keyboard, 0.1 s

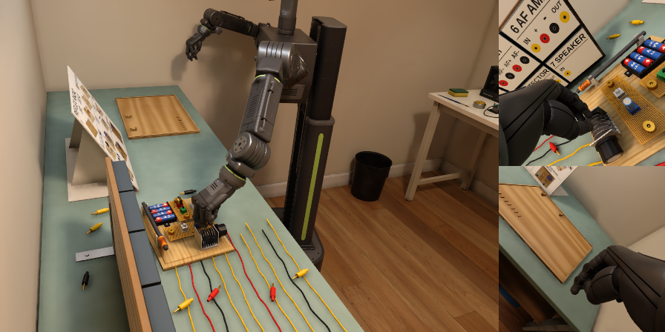R -214 498 1882, 0 100 0, -84 0 -53, 0, tips 8 51 94, 17 31 99, 5 49 107, -8 36 47, -18 35 42. L -55 595 793, 0 100 0, 88 -1 48, 3, tips 13 -32 105, 20 -47 105, 6 -47 105, -8 -34 55, -18 -33 50. Base. Camera 679, 4 48 88, 100 -8 0

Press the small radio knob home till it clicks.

R> thumb 0 -7 3 index 1 4 2 middle 1 4 2 ring 0 1 -1
